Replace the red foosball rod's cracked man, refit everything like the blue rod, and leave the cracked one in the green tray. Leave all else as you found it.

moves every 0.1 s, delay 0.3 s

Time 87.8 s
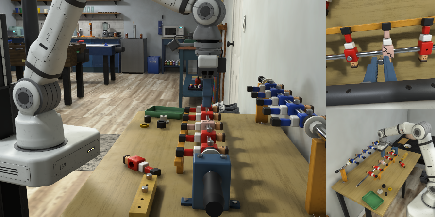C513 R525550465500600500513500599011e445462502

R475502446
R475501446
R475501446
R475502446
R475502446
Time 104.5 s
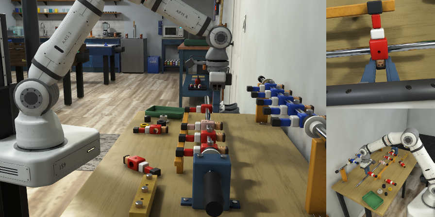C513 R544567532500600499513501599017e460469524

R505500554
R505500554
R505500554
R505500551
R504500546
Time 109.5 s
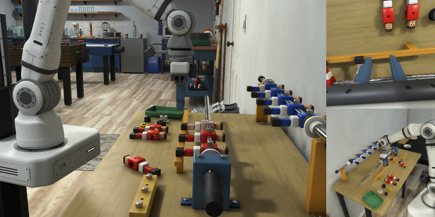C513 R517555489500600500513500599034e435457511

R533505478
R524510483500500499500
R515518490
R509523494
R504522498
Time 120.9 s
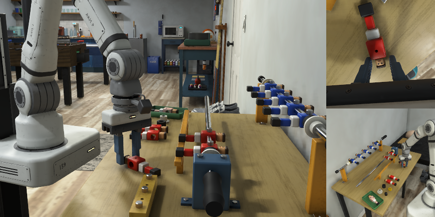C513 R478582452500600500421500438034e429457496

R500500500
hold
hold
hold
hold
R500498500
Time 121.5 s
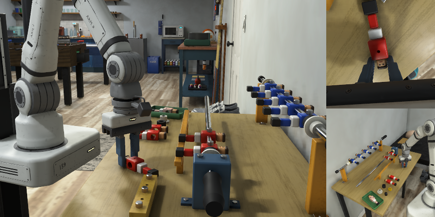C513 R478582452500600500421500439018e429457496

R500490500
R500478500
R500463500
R500453501
R502454504
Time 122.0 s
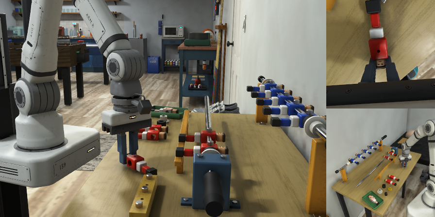C513 R478578452500600500421500439017e427456498

R504462509
R508474516500506500500
R511482523500514500500
R514491531501519500500
R517496536501520500500
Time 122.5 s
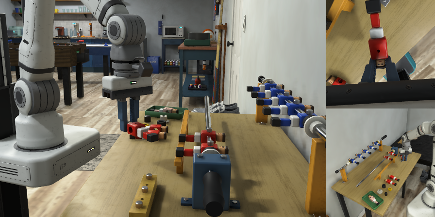C513 R480558455500600500419500441017e418453507

R519500538501520500500
R520500539500520500500
R519500539500521500500
R519500539501521500500
R519500539501521500500
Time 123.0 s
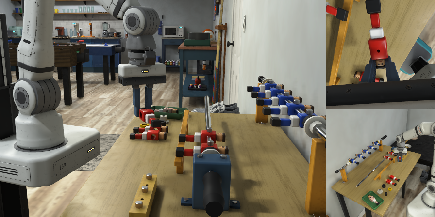C513 R489556472500600500404500472017e418452512

R519500538501520500500
R519500539501520500500
R519499539501520500500
R519499539500521500500
R519500539500521500500
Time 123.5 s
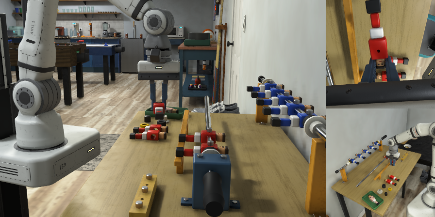C513 R499556492500600500400500507017e421453515

R518500538500521500500
R519500538501520500500
R519500539501520500500
R519500539501520500500
R519499539500520501500
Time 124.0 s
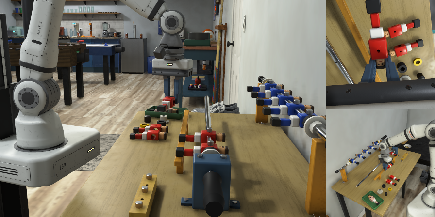C513 R509556511500600499409500542017e427454518

R518499538500521501500
R519500538500521501500
R518500538501520501500
R519500539501520501500
R519500539500520500500
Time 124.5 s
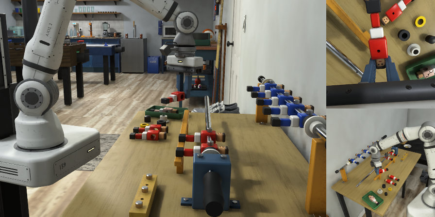C513 R519556530499600500430499571017e436457523

R519499539500520500500
R518499538500520501500
R518500538500521501500
R519500538500521501500
R519500539500520501500
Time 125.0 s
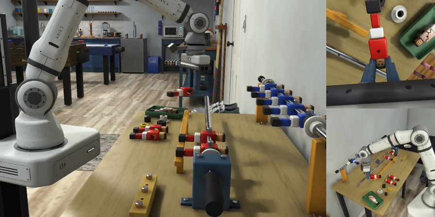C513 R529556549498600500459499591017e447461530

R518500538500520501500
R518501538499520501500
R518502536499520501500
R518507530500517501500
R518514521500513500500
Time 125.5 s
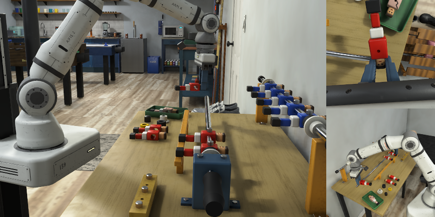C513 R540556570496600500497500600017e457469539

R516521512500507500500
R514524504
R510520494
R505512488
R501505490
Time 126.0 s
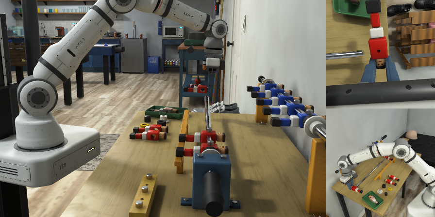C513 R548564578495600500512501599017e467479545

hold
hold
hold
R501500499
R502500497
R501500496
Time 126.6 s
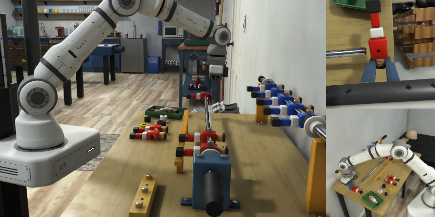C513 R549567575495600500512500599017e468479544

R500499495
R499499492
R499500487
R498500483
R497499481
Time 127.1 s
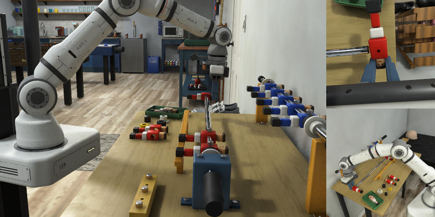C513 R549567572495600500512500599017e469479543

R497499475
R497500468
R496500457500501500500
R495499448
R494499443
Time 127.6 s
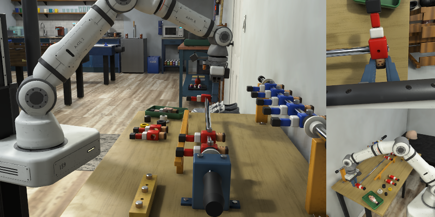C513 R548567559495600500512500599017e466476538

R495500443
R494500443
R494500443
R494500443
R495500443
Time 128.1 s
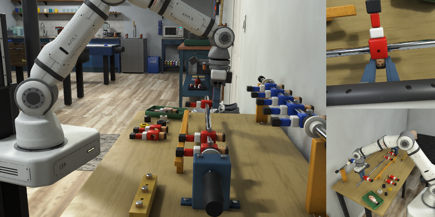C513 R544567534495600501513500599017e462471526

R495499442
R494499442
R494500443
R494500444
R495499446499500499500
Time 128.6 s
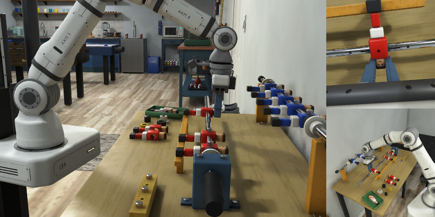C513 R541567505495600501513500599017e460469514

R495499449499500497500
R496499460499500496500
R497499472499500497500
R498499484
R499499491
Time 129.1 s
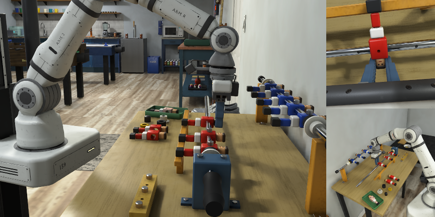C513 R538567479499600500513500599017e458469504

R499499496500500500500
hold
hold
hold
R500499500500500500512
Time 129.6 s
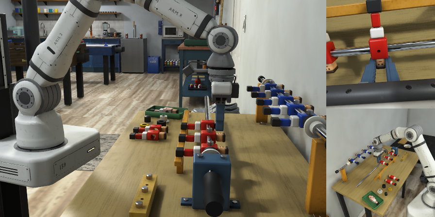C513 R537567475500600500513500599017e457469502

R500498500
R500497500
R499495500
R499488499
R498480497
R494474491
R490474483
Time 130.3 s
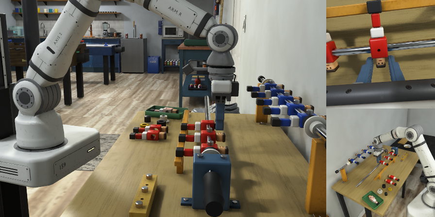C513 R537565474500600500513500599029e457468502

R485481472
R480488463
R475495455
R472498450
R471500448
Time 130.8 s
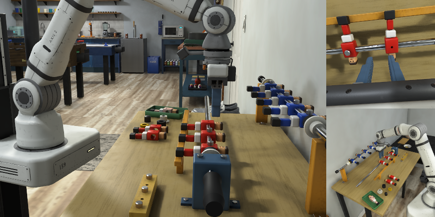C513 R531555464500600500513500599029e451465499

R471500447
R471500447
R471500447
R472500448
R472500448
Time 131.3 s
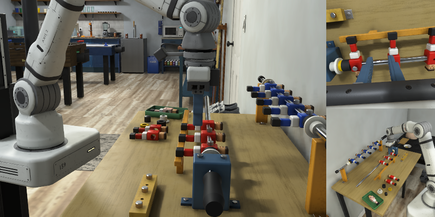C513 R515554436500600500513500599029e445465490

R471500448
R471500448
R471502449
R473505451
R478511458499500499500
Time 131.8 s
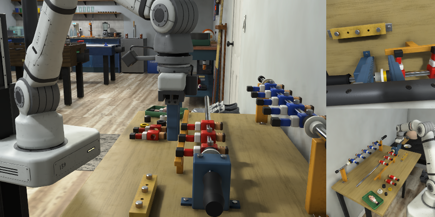C513 R501554413500600501513500599029e441469478

R483517467
R487525476
R490532482
R494535489
R497533494
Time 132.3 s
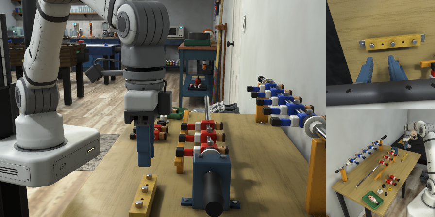C513 R490561394501600500513500599029e440475467

R499525498
R500518499
R500511500
R500508501
hold
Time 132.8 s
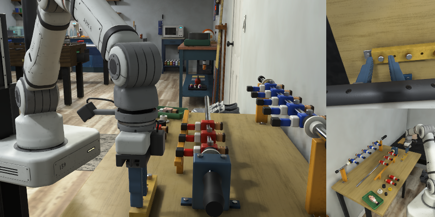C513 R489575390500600500513500599029e441479462

R500501500
hold
hold
R500501500500500500471
hold
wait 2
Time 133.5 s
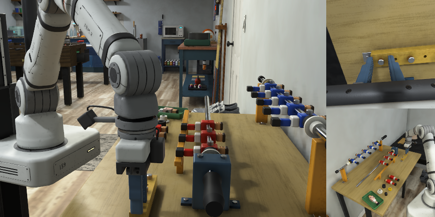C513 R489577391500600500513500599026e442480461

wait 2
R500499500
R500495500
R500490500
R500485500
R500477500
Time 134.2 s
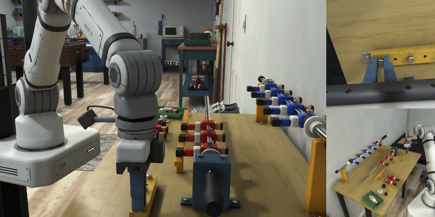C513 R489577391500600500513500599011e442479462

R500466501
R501458504
R503457508
R506465515
R510474524
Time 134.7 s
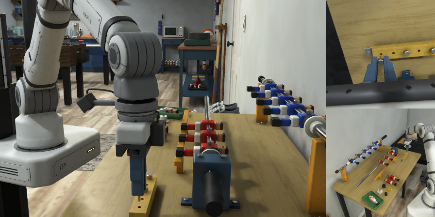C513 R489565391500600499513501599011e439476465

R516484535
R521492545501500500500
R524498552
R525500556
R526500557
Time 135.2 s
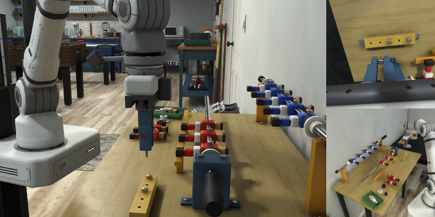C513 R494552402500600499513501599011e439469475

R526500557
R526500556
R526500556
R526500556
R526499556
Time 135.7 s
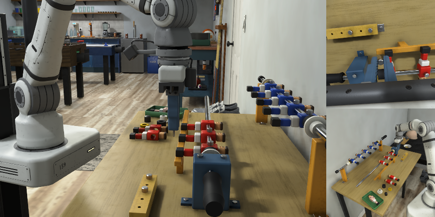C513 R509552432500600499513500599011e440464489

R526499556501500500500
R525500556
R523500552
R520500545
R515503533
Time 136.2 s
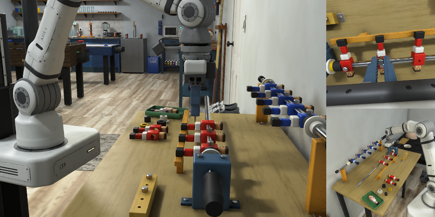C513 R521551458500600500513500599011e444462500

R510509520
R505511510
hold
hold
hold
